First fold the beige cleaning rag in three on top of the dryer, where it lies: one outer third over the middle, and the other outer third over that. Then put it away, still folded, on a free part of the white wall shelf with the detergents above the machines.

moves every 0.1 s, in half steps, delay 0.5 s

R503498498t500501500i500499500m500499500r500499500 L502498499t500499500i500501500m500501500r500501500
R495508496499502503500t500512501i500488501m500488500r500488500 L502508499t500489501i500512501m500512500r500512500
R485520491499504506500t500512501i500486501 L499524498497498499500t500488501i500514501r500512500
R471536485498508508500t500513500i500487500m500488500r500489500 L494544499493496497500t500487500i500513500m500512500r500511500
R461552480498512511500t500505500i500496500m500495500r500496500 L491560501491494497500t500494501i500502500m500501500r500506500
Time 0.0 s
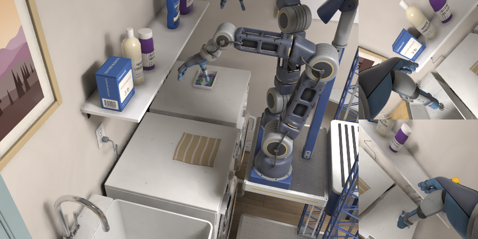C539 R567664657500600500404500528081t513490603i518589604m503590605r489590602e616645581 L519681536500600500596500472080t513510603i518411604m503411605r489410602e620647503

R453566476498514511500t500504500i500497500m500495500r500495500 L488572501492494498500t501478499i500511500m500506500r500505500
R449572474499516513500t500506500i500497500m500499500 L487578502492496498500t500492500i500504500m500502500
R451576473497518514500t500514500i500492500m500497500 L484584501491498497500t501479496i500513499m500507499r500502500
R451580473496520512500t500506500i500497500 L481588500491500497500t499509500i500496500m500502500
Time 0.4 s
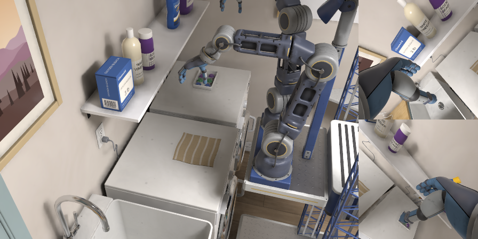C539 R562671655495600499406496533059t513504604i518574605m503576605r490577602e617645578 L517689536502600497596497474059t513497604i518426605m503424605r489423602e619647503

R450584471499520510500t500496500i500502500 L481588500492502498500
R454588470501520509500 L481588500492502498500
R457588471499522510500i500503500 L479586502493504500500t500506500
R460586472500522507500 L479584502494508499500
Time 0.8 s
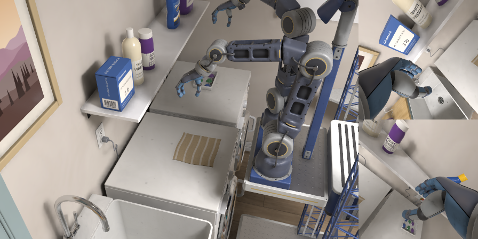C539 R551685650487599498410489543049t513510604i518570605m503574605r490573602e618645570 L514704536504599490597494476039t513482604i518433605m503427605r490427602e613646506

R464588471502522506500 L478584503494510499500
R466590470501522504500 L476586504496512501500
R469592470501522504500 L476586504497516499500
R474592472499522503500 L476584504498518501500
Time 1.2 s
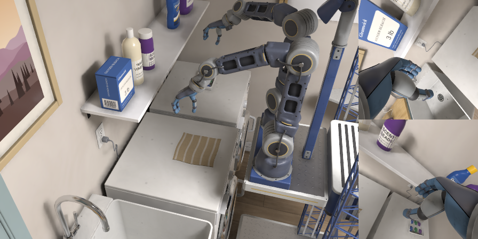C539 R540705644479598500420483557052t513507605i518571605m503572605r490573602e618645568 L509724537505599484596491475052t512493605i518428606m503428605r490427602e602645509

R480594470500522500500 L476582504498520501500
R482594469500522500500 L476582507500522500500
R485596467499522498500 L475582509501524502500
R490596466499522498500 L476580511501528502500
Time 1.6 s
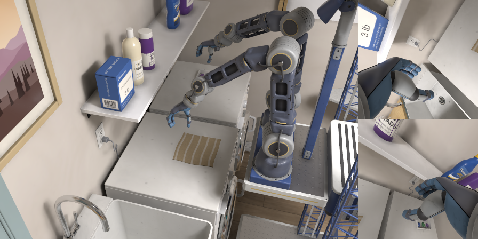C539 R531728637476597504432480571053t513507604i518572605m503572605r490573602e615645573 L503746537504598480593489464053t512494605i518428606m503428605r490427602e586646512

R494594466498524497500e419530558 L477576513503530501500
R499594465497522495500 L477574515503532501500
R501592466498522494500 L479570519503532501500
R506588465498522494500 L482566519504532499500
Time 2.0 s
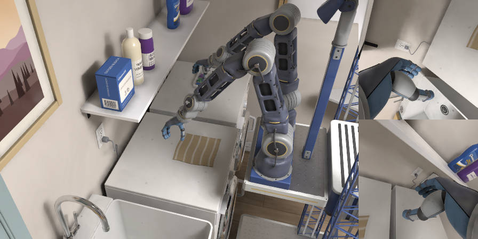C539 R527747631478597507444482580053t513507604i518572605m503572605r490573602e604647586 L498763539501598480586489451053t512494605i518428606m503428605r490427602e568651519

R507582464497520495500 L484562520504534499500
R510576465495518496500 L488560525504534499500e440550506
R513572465495518496500 L492556527506532498500e445552508
R515570464496518493500 L493552529506532498500
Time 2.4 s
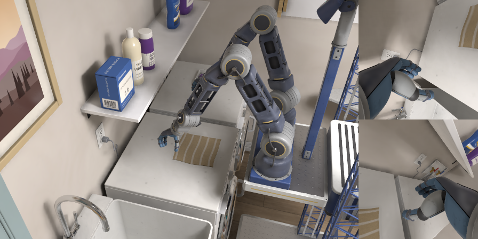C539 R526768624483598508458485589053t513507604i518572605m503572605r490573602e585655599 L492780543496598481572490431053t512494605i518428606m503428605r490427602e551661525

R516568463496518493500 L495550529505532497500
R518566462495518496500 L498550533505532497500
R518564459495518496500e443564504 L501548538505534497500
R520562458495518496500e445566500 L504548543505534497500
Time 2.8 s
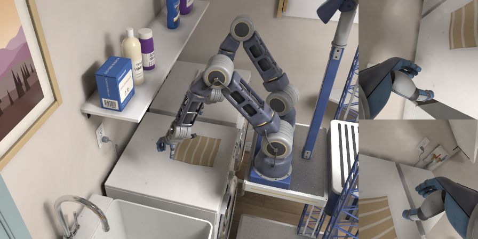C539 R528788615488599507473490596053t513507604i518572605m503572605r490573602e568667604 L489795549493599487549493413053t512494605i518428606m503428605r490427602e538672526

R523560456495518496500e450564493 L507546543503534498500
R524558453495518496500e453564488 L512546547505534497500
R523556451497518495500e456564484 L516546554504532495500
R525554450497518495500 L519544557502532496500
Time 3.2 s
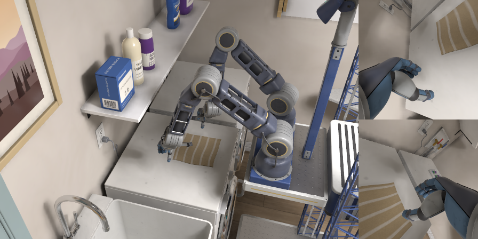C539 R532803606493600505486494599053t513507604i518572605m503572605r490573602e554681605 L488806558493599493525495403053t512494605i518428606m503428605r490427602e528683526

R525552447496520498500 L524542561502534496500
R526548445496520498500 L529542565503534493500
R524544446496518498500 L529540565501530494500
R522538450498516497500 L530536559502526496500
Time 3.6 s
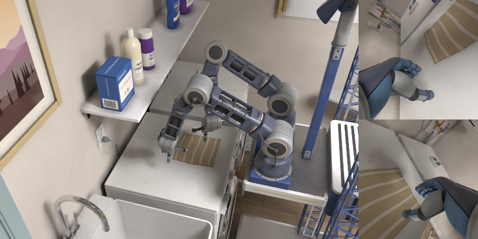C539 R536815597496600503498497600053t513507604i518572605m503572605r490573602e543695602 L490816567495600497503497400053t512494605i518428606m503428605r490427602e522695531

R518528459499514498500 L529528551501520497500
R514520467499510498500e488534486 L522520541501516497500
R508510480499506498500 L515512526502510499500
R504502492
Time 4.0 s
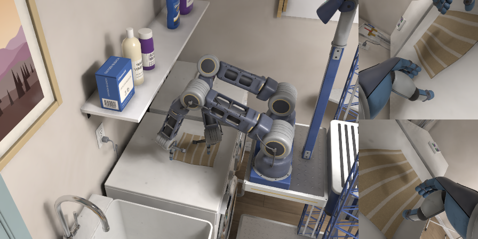C539 R542827584499600500514500599053t513507604i518572605m503572605r490573602e535708596 L496827583498600499475499403053t512494605i518428606m503428605r490427602e521706542

L503498501
hold
hold
hold
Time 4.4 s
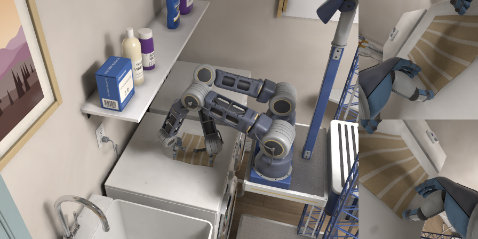C539 R545831578500600500521500598053t513507604i518572605m503572605r490573602e533716593 L500831591500600500466500406053t512494605i518428606m503428605r490427602e522713549

hold
L503496498
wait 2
L500500500
R499510503 L498510501
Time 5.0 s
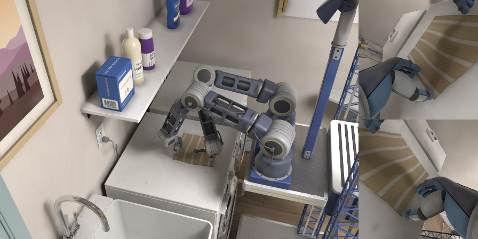C539 R545831578500600500521500598053t513507604i518572605m503572605r490573602e533715593 L500831591500600500466500406053t512494605i518428606m503428605r490427602e522713549

R498520504501500502500 L498520504
R496524505 L498524504
R496520505 L497522502
R499512503 L498512501
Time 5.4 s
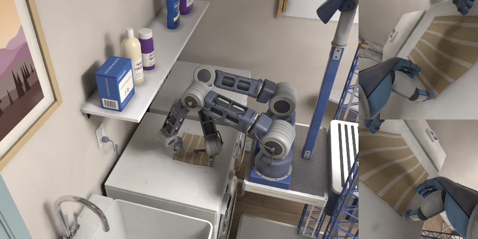C539 R545831578500600500521500598053t513507604i518572605m503572605r490573602e533715593 L500831591500600500466500406053t512494605i518428606m503428605r490427602e522712549

L500502500
hold
hold
L502500499
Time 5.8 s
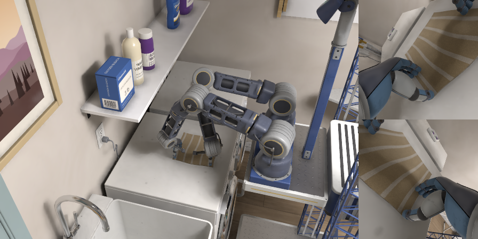C539 R544836579500600500521500598053t513507604i518572605m503572605r490573602e532720592 L499836591500600500466500406053t512494605i518428606m503428605r490427602e521718550

R502502499 L502502499
R502504499 L502504499
R502504499 L502506499
R502504499 L503506501
R502504499 L502506499
R502504499
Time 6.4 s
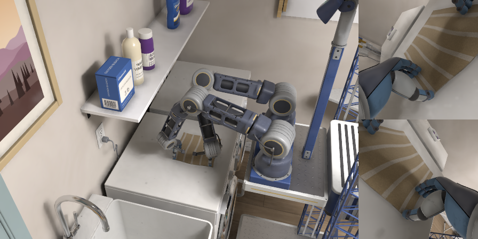C539 R544836579500600500521500598053t513507604i518572605m503572605r490573602e531720592 L499837591500600500466500406053t512494605i518428606m503428605r490427602e521719550

Lt500499500
Lm500499501
hold
Rm500501500 Li500499500
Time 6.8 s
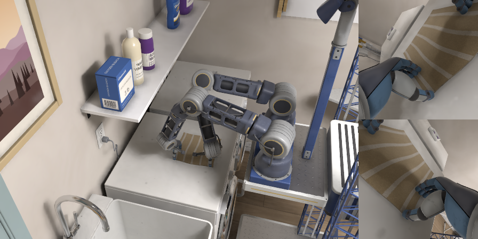C539 R544837579500600500521500598053t512507604i518572605m503572605r490573602e531721592 L499837592500600501466501406053t512494605i518429605m504429605r490427602e521719550

Rt500505500i500495500m500495500r500495500 Lt500495500i500504500m500505500r500505500
L502504499
R502502499t500505500r500495500 Li500505500r500505500
Rt500505500i500495500m500495500r500495500 Lt500495500i500505500m500505500r500505500
Rt500505500i500495500m500495500r500495500 Li500505500m500505500r500505500
Ri500495500r500495500 Lt500495500i500505500r500505500
Rt500504500i500495500m500495500r500495500 Lt500496500i500505500m500505500r500505500
Rt500504500i500495500r500495500 Lt500496500i500505500r500505500
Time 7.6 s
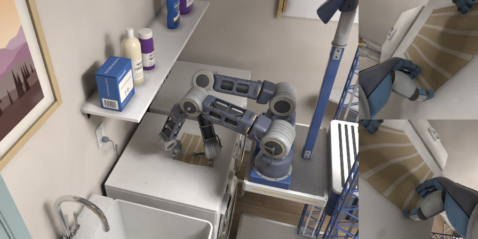C539 R544837579500600501521499598047t512509604i518569605m503569605r490569602e531721592 L499837592500600501466501406048t512491604i518431605m504432605r490431602e521719550

Rt500505500i500495500m500495500r500495500 Lt500496500i500505500m500505500r500505500
Rt500499500i500495500m500495500r500495500 Lt500495500i500505500m500505500r500505500
R502504499i500494500r500495500 Li500506500r500505500
Ri500494500m500495500r500495500 Lt500495500i500506500m499505500r500505500
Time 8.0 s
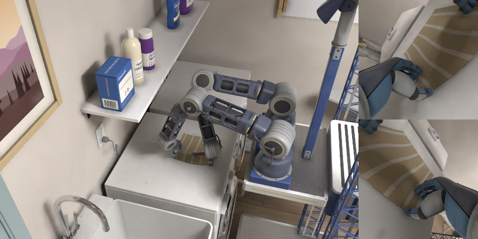C539 R543837579500600501521500598040t512512604i518565605m503564605r490563602e531721592 L499837592500600501466501406040t512487604i518434605m504436605r490437602e521719550

Ri500494500m500495500r500495500 Lt500495500i500506500m499505500r500505500
R502502496i500493500m500495500r500494500 Lt499495500i500507500m500505500r500505500
Ri500493499m500495500r500494500 Lt499495500i500507499m500505500r500505500
R503504498i500493499m500495500r500494500 L502504496t499495500i500508499m500505500r500505500
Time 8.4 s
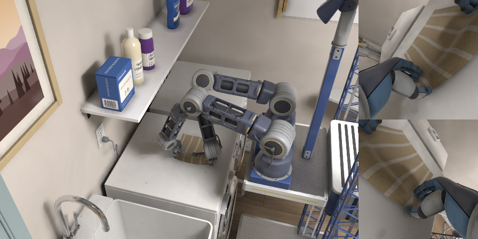C539 R543837579500600501521499598033t512514605i518561606m503558605r490557602e531721592 L499837592500600501466501406031t513484605i518438606m504441605r490444602e521719550

Ri499493499m500495500r500494500 Lt499495500i500508499m500505500r500506500
Rm500495500r500494500 L501504497498500501500t499494500m500505500r500506500
Ri500495500m500495500r500494500 Lt499495500i499506500m500505500r500506500
Rt500501500i500495500m500495500r500495499 Lt499495500i499506500m500505500r500506500
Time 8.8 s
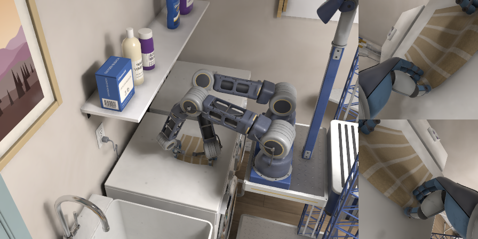C539 R543837579500600501521499598029t513513604i518555606m504553605r490550602e531721592 L499837592500600501466501406022t513479605i518442606m503447605r490450602e521719550

Ri500495500m500495500 Lt500495500i500506500m500505500
Ri500494500m500495500 Lt500494500i500507500m500505500
Ri500494499m500494500r500499500 Lt500493500i500507499m500505500
Ri500494499 L501506497t499497499i500508498
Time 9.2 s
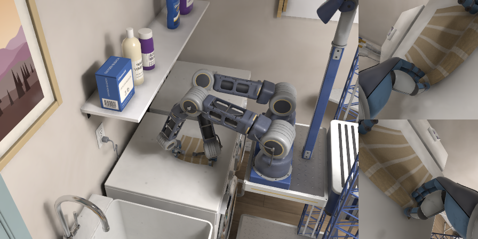C539 R543837579499600500521500598024t513512604i517549605m503547605r489543603e531721592 L499837592500600500466500406009t513473605i518449605m503454605r490457603e521719550

Rt501515498m500498498 L501506497t500487496i499508497m501505498
Rt502532492i498487494m501493496 L501506497t502470487i497518493m501510495
R502502499t505545482i497481489m501488493 L501504497t505457475i496525487m502513492
Rt505540480i497481487m501487493 Lt506454469i496528484m500515490
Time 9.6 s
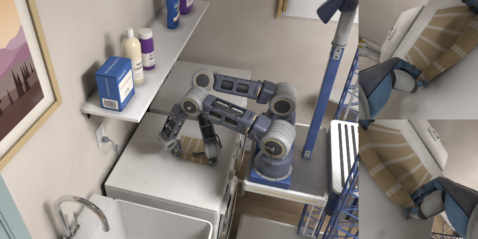C539 R543837579500600500521500598018t512511604i518542605m503541606r489538602e531721592 L499837592500600500466500406001t513470606i518454606m503458606r490462603e521719550

R502502499t505538479i497480486
Rt505539478m501487492
hold
Lt507455470
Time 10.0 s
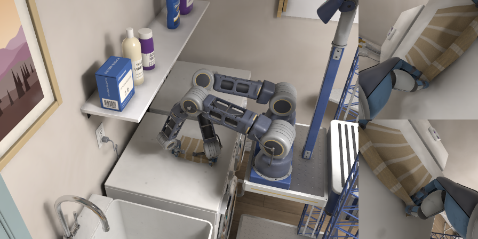C539 R543837579500600500521500598000t513524603i517535603m505538604r489538602e531721592 L499837592500600500466500406000t514470606i519457606m506459606r490462603e521719550

Rt505539478
hold
hold
R505496504492500503500i496477485 L502496503492500503500
R507486510484500505500 L504488509484500505500
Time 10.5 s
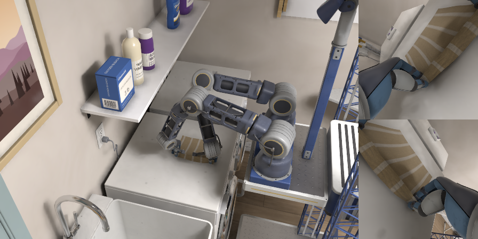C539 R543837579500600500521500598000t513527603i517538604m503539605r489538602e531721592 L499837592500600500466500406000t513469605i518457606m504459606r490462603e521719550

R509482513480500506500t505538477 L507482517482500505500
R510484515477500505500t505539477 L507482517478500507500
R508488519476500507500 L506486520474500508500
R509490521474500508500 L506490520474500508500
R510492522472500509500 L505492523472500509500
R510492522474500508500e545484578 L507494522474500508500
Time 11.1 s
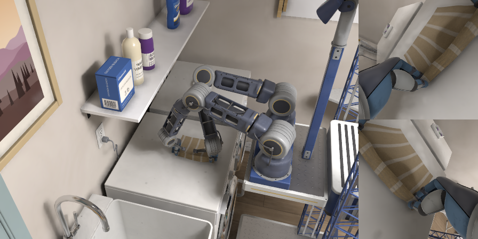C539 R544835581497599490521510597000t513528603i518538604m503539606r489538602e534716598 L499835593497600490466490406000t513469605i518457606m504459606r490462603e525716556

R509496513483500504500 L505494516484500505500
R504498502494500502500
hold
L501500497
